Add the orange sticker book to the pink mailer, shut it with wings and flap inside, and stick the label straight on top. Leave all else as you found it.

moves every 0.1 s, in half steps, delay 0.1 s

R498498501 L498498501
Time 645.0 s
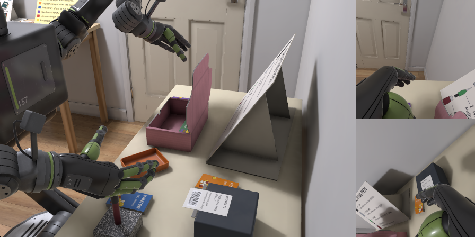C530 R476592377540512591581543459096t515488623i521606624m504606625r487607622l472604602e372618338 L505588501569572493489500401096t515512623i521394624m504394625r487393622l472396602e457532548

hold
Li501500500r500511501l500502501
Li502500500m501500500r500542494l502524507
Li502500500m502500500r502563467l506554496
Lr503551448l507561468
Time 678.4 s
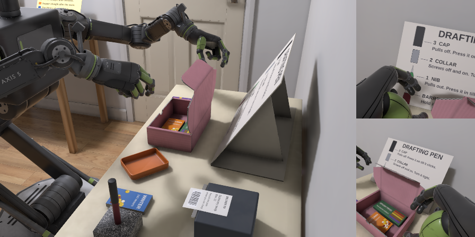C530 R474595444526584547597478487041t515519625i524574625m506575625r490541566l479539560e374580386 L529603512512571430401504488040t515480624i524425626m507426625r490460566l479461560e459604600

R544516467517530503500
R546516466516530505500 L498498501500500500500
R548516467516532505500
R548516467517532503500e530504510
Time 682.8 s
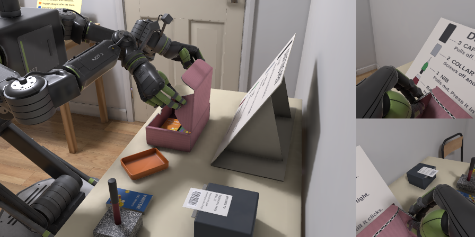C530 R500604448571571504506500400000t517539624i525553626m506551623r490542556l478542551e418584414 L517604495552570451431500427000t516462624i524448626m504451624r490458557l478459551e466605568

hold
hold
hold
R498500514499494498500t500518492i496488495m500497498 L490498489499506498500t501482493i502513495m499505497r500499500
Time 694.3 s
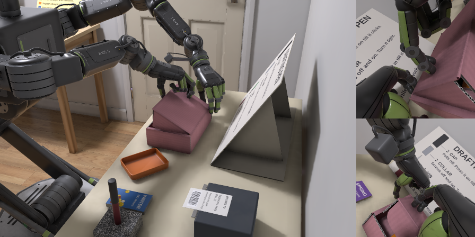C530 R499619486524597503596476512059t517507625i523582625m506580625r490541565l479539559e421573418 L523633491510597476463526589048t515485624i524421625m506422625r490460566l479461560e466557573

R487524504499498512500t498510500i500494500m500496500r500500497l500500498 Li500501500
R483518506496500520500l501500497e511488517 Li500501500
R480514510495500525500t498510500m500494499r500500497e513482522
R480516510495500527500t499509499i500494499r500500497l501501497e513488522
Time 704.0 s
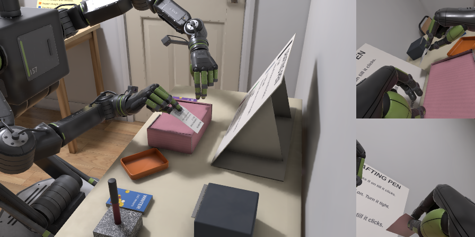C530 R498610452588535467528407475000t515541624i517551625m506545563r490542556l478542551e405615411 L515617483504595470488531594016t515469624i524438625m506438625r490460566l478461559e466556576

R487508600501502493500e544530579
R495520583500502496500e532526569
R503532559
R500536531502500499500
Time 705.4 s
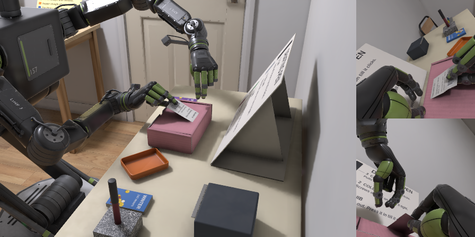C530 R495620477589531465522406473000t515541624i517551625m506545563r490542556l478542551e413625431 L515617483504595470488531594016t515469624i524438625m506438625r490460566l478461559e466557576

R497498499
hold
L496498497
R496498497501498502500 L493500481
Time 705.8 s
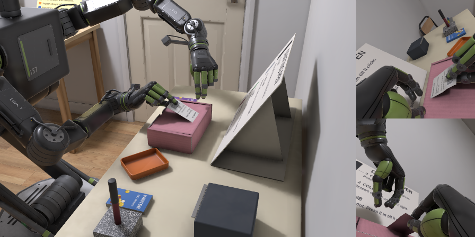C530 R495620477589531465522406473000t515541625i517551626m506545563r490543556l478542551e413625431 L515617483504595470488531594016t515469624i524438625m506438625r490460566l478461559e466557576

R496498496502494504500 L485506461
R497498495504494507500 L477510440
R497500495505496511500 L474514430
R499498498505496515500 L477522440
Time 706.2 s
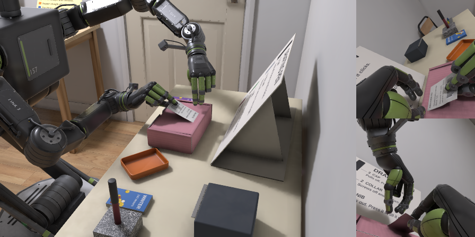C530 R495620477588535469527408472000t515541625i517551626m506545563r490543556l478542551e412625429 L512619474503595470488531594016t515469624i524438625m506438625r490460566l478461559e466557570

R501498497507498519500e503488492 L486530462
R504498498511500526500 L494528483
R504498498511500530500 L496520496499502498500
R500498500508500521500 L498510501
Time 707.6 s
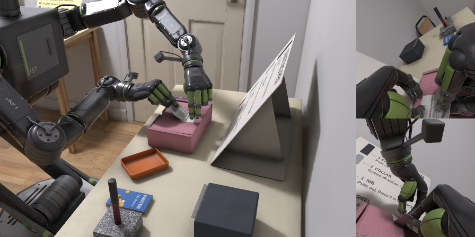C530 R496621476578557474548419465000t515541625i517551626m506545563r490543556l478542551e413623428 L510625467504595469488531594014t515467624i524437625m506438625r490460566l478461559e467561563

Rt504513495
hold
R502498499503500505500t502507498i501494498
R502496499508500521500t500501500i500499500
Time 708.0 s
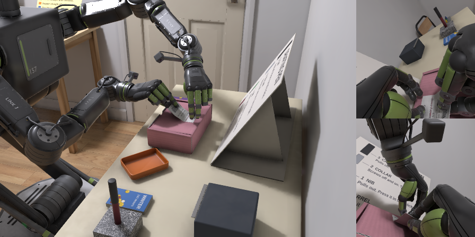C530 R496621476577559475549420464000t515541624i517552626m506545563r490543556l478542551e413623428 L509624467504595469488531594015t515468624i524437625m506438625r490460566l478461559e467561563

R504496498512500534500t500498500i500502500e515484504 Lt499505501
R504496498513500536500t500496500i500504500 Lt499506502
R504494498513500536500t500491500i498513501m500499502r500499502l500499501
R504494498513500536500t500490500i498509500m500497504l500498504
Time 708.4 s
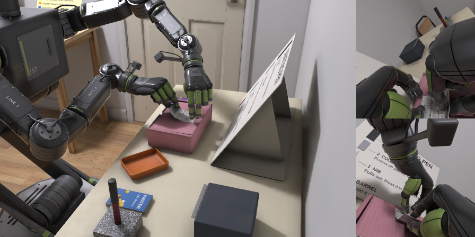C530 R496622476559579481567439457000t514537625i517557626m506545563r490542557l478542551e417620430 L510624466504595469488531594015t515468624i524437625m506438625r490460566l478461559e467561563

R504494498514500538500t501491499m500499507r500498506l501497504
R502496499514500538500t501493499i500500499m500500504r500499504l501499505e520476513
R493494504512500530500m500500503 Lt498506501
R478492509m500500502r500500502l500500503
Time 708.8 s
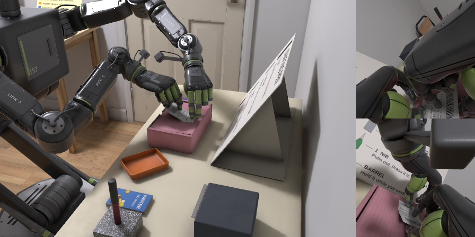C530 R496622476538592489579461453006t515531623i515562626m506543569r490541562l478539556e420617432 L510624466504595469488531594016t516468625i524437625m506438625r490460566l478461559e467561563

R467494514t500497501m500500502r500500502
R467498510498500501500t500503501m500500502r500500502l500500502
R475500508m500500502r500500502
R487500504t500504500m500500502r500500502l501500501
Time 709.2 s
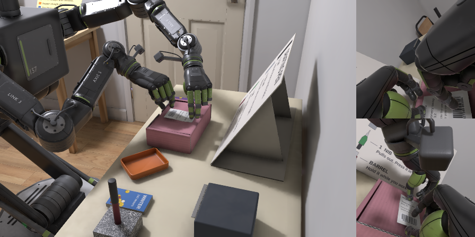C530 R489622479535593490581465453007t516530624i516562625m506543571r490541564l478539559e420617433 L509624467504595469488531594015t516468625i524437625m506438625r490460566l478461559e467561563

Rm500500502 Lt497507500
hold
Rm500501502
R490498503498500496500 Lt497507501
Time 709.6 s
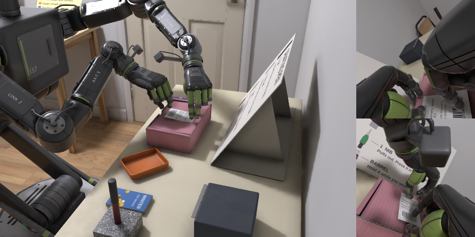C530 R489622479535593490581465453005t516532624i516562625m507543573r490541565l479539559e420617433 L509624466504595469488531594016t515469624i524437625m506438625r490460566l478461559e467561563

R472502507496502487500
R454506512489504479500
R445510516487504473500 Lt497507502
R452524515488504475500e487518496
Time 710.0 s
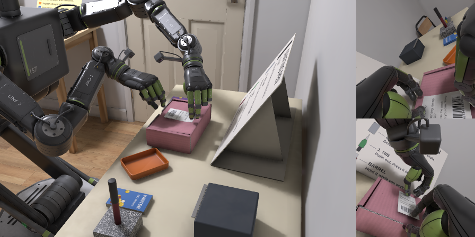C530 R481623481548586483574451454006t516532624i516562625m507544575r490541565l479539559e417621432 L509624466504595469488531594016t515469624i524437625m506438625r490460566l478461559e467561563

R467550510491502482500e481524494
R490558503496502491500e479526495 L488510504
R511544495 L468510507
R518524491 L448510512
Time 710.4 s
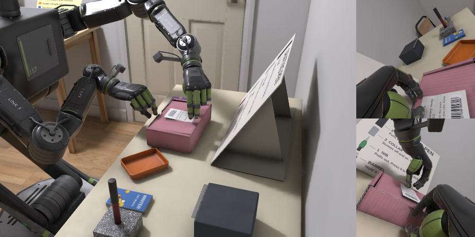C530 R478632482555581479568442455006t516532624i516562625m507544575r490541565l479539559e414625431 L508624467504595469488531594015t512468624i524437625m506438625r490460566l478461559e467561563

R509506496500500500500 L436510519t502508502
R502500499 L433510522t504509502
L436512523t506509502
Ri499503501 L452508520t507510502
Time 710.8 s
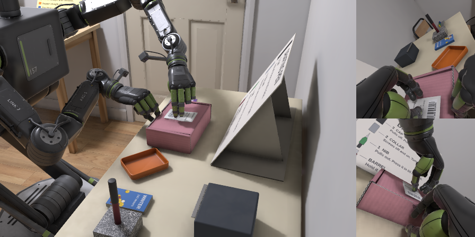C530 R480634481555581479568442455005t516532624i516559625m507544575r490541565l479539559e413625431 L496625470505595469488531594014t509467624i524437625m506438625r490460566l478461559e465555570

L479492508t507509502
Ri499504501 L515484490t505508502
L548482467t502502501
L564488453t499495499
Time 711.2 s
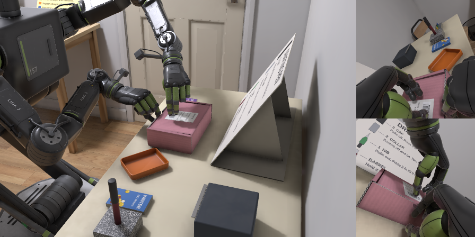C530 R480634481555581479568442455006t516532624i515561626m507544575r490541565l479539559e413625431 L495623470504595470488531594024t517476626i524438625m506438625r490460566l478461559e464552571

L566496449t498493498
L552506461
L526516480t499497499
L504516496
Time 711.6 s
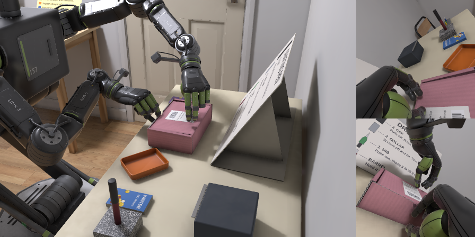C530 R480634481555581479568442455006t516532624i515562626m507544575r490541565l479539559e413625431 L508624461503595470489530595017t516470624i524437625m506438625r490460566l478461559e466559559

Ri500501500 L493508504
Ri500499500 L479508508t499501501
L462508514
L447506520t501504502
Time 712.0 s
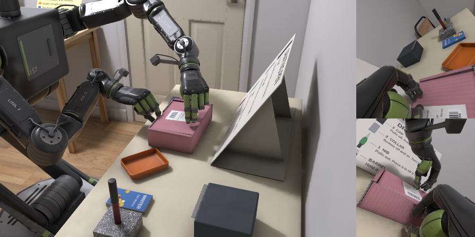C530 R480634481555581479568442455006t516532624i515562626m507544575r490541565l479539559e413625431 L505625462504595469488531594011t514464623i524437625m506438625r490460566l478461559e466559560

L440506523t501507502
L440506523t502508502
L440508523t502508502
L451502518t502508502
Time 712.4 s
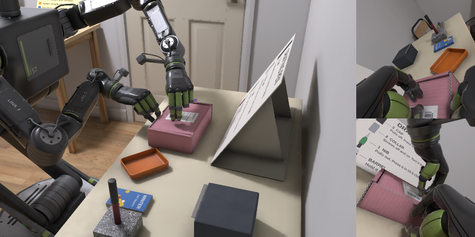C530 R480634481555581479568442455006t516532624i515562626m507544575r490541565l479539559e413625431 L494625466504595469488531594012t514465624i524437625m506438625r490460566l478461559e465555566

L479490508t503509502
L517482503t502508502
L560480504t501503500
L587488508t499497499
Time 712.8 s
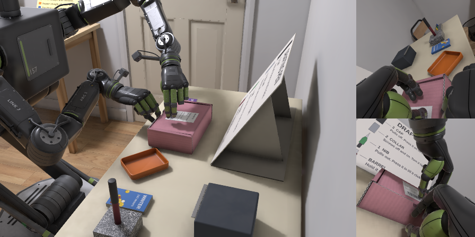C530 R480634481555581479568442455006t516532624i515562626m507544575r490541565l479539559e413625431 L497623468504595470488531594021t516473626i524437625m506438625r490460566l478461559e465553568

L591498513t499496499
L572506511t499496499
L534516505
L505516502
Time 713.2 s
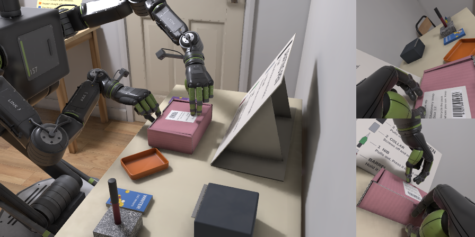C530 R480634481555581479568442455006t516532624i515562626m507544575r490541565l479539559e413625431 L511624470503595470488531594017t515469624i524437625m506438625r490460566l478461559e467559565

L490508503
L479508506
L462508512t501503501
L449506519t502505502
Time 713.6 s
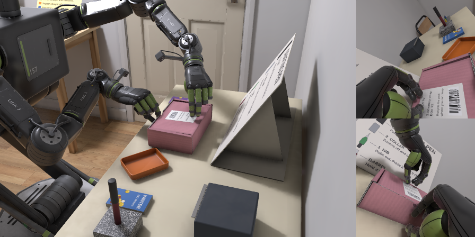C530 R480634481555581479568442455006t516532624i515562626m507544575r490541565l479539559e413625431 L509625471504595469488531594011t514464623i524437625m506438625r490460566l478461559e467560566

L441506521t502507502
L439506521t502508502
L437508522t502508502
L449502519t502509502
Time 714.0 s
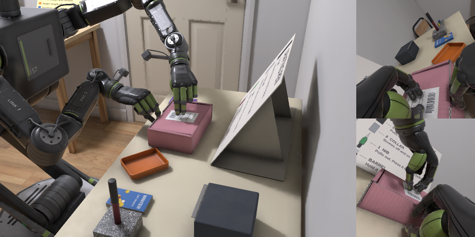C530 R480634481555581479568442455006t516532624i515562626m507544575r490541565l479539559e413625431 L498625475504595469488531594012t514465623i524437625m506438625r490460566l478461559e465555573

L474488511
L493482504t502509502
L498486501t500502500
Lt499497499
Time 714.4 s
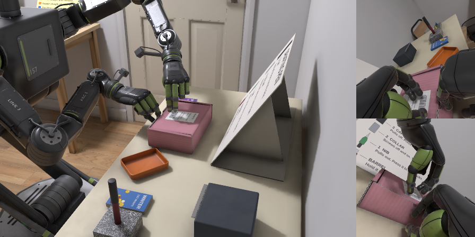C530 R480634481555581479568442455006t516532624i515562626m507544575r490541565l479539559e413625431 L493623477504595470488531594021t516474625i524437625m506438625r490460566l478461559e464551576

Lt499495499
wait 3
R496496502
hold
hold
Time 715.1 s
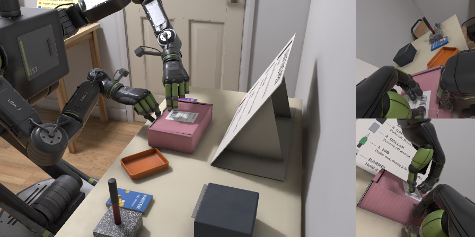C530 R480634481555581479568442455006t516532624i515562626m507544575r490541565l479539559e413625431 L493623477504595470488531594016t515469624i524437625m506438625r490460566l478461559e463551577

hold
Le503510505
Le505518511
Le506520513
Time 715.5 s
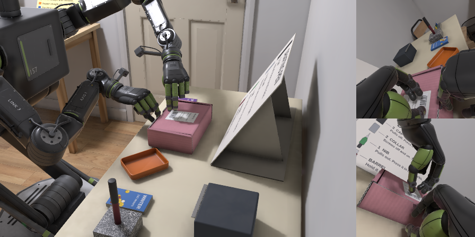C530 R480634481555581479568442455006t516532624i515562626m507544575r490541565l479539559e413625431 L493623477504595470489531594016t515469624i524437625m506438625r490460566l478461559e464552577

Le507524514
Le506524513
Le506526513
Le506528513
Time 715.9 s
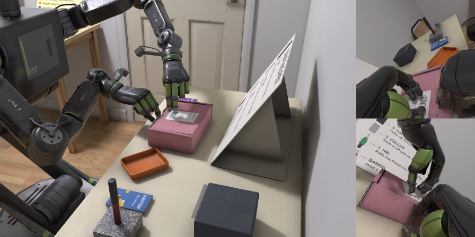C530 R480634481555581479568442455006t516532624i515562626m507544575r490541565l479539559e413625431 L493623477504595469489531594016t515469624i524437625m506438625r490460566l478461559e465556580

Le506530513
Le506534513
L500498500e507542514
Le505542515
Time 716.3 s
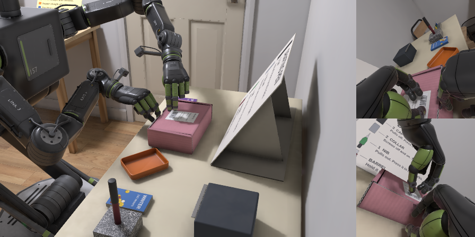C530 R480634481555581479568442455006t516532624i515562626m507544575r490541565l479539559e413625431 L493623477504595469489531594016t515469624i524437625m506438625r490460566l478461559e466562583

Le505546511
L497500499e504550509
Le504554507
Re501502502 Le503558505
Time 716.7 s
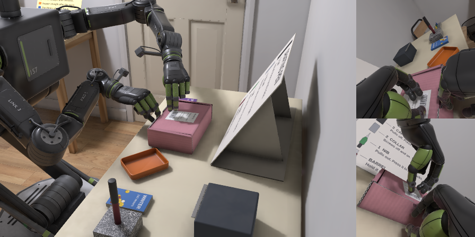C530 R480634481555581479568442455006t516532624i515562626m507544575r490541565l479539559e413626431 L493623477504595469489531594016t515469624i524437625m506438625r490460566l478461559e467572586

Re498500501 Le500560504
Le498564501
Le496564497
L497500499502500499500e496562491
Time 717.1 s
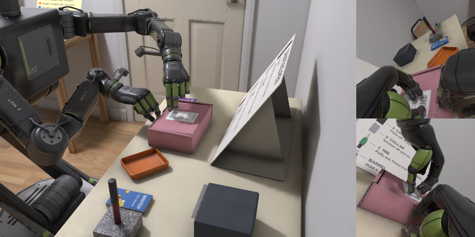C530 R480634481555581479568442455006t516532624i515562626m507544575r490541565l479539559e413625431 L493623477503595469489531594016t515469624i524437625m506438625r490460566l478461559e467585587

Le494564487
Le492560484
Le488562481
Le486564476
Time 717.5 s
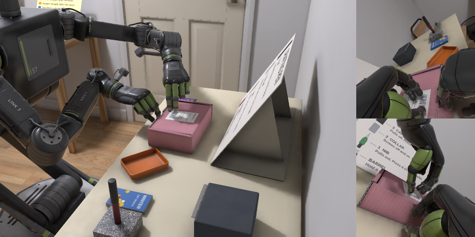C530 R480634481555581479568442455006t516532624i515562626m507544575r490541565l479539559e413626431 L493623477504595469489531594016t515469624i524437625m506438625r490460566l478461559e466598585

Le485562470
Le483560466
R496494497t500493500i500507499 L498496501t500508500i500492500m500492500e483552466
R487478497t500487500i500513499 L499482507500498500500t500512500i500488500m500488500e491524482
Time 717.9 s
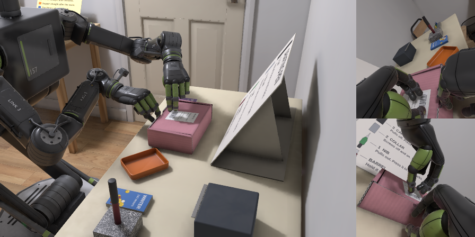C530 R480634481555581479568442455006t516532624i515562626m507544575r490541565l479539559e413626431 L493623477503595469489531594017t515469624i524437625m506437625r490460566l478461559e462612579

R479458493i500512500 L500468518500494500500
R475440477498496501500e504472471 L497464535499488498500
R472430458497490504500e495464449 L497466548499482498500e494502537
R473430442499486507500e480462434 L495468554499478498500e475548499
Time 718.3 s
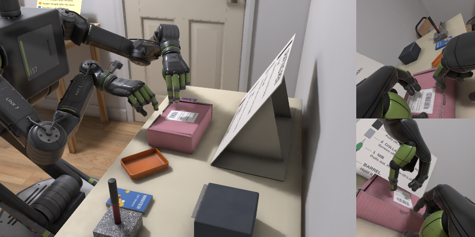C530 R476624478555581479569442457024t515520624i515574625m507544575r490541565l479539559e414622428 L494617483506595469483532593039t515480624i524426625m506426625r490460566l478461559e461614579

R477434431500482509500e466462423 L495468556499474498500e459584453
R480442428498478510500e451460415 L494474559500472500500e454584434
R480452429499474512500e438460417 L496476560500472500500e459562436
R485460434499472512500e429460421 L495476561500472500500e467542443
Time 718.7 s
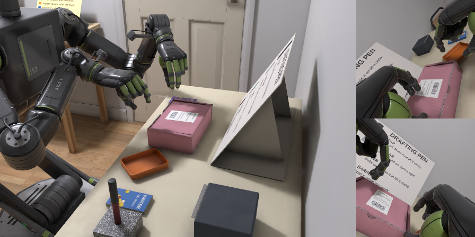C530 R471611463551585486579447469025t515519624i515575625m507544575r490541565l479539559e407614412 L494611496513594469465533588040t515481624i524426625m506426625r490460566l478461559e454628574

R487470442497472513500e425462430 L495476561500474500500e475528450
R488476445497472513500 L495476558500474500500e483516457
R490478449499472512500 L496476555500476500500e489508465
R491480455499474512500 L495480545500480500500e496502473
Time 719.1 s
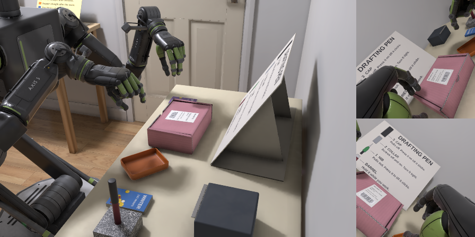C530 R468605449544590496589456490025t515519624i515575625m507544575r490541565l479539559e387604394 L493606510519594472446534577040t515481624i524426625m506426625r490460566l478461559e447635562

R492484466500480509500 L496484533500486500500e497500481
R496490482500490504500 L497492517e500498491
R498496496501496502500 L498496505502498499500
hold
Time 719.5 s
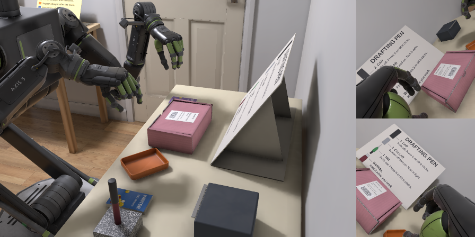C530 R467603445540591500591460499025t515519624i515575625m507544575r490541565l479539559e381600391 L493604515521594473441534573040t515481624i524426625m506426625r490460566l478461559e447635559

hold
R498498501
hold
hold
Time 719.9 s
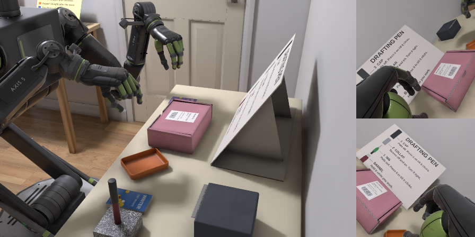C530 R467603445540592500592460499025t515519624i515575625m507544575r490541565l479539559e381600390 L493604515521594474441534573040t515481624i524426625m506426625r490460566l478461559e447635559

hold
hold
hold
hold
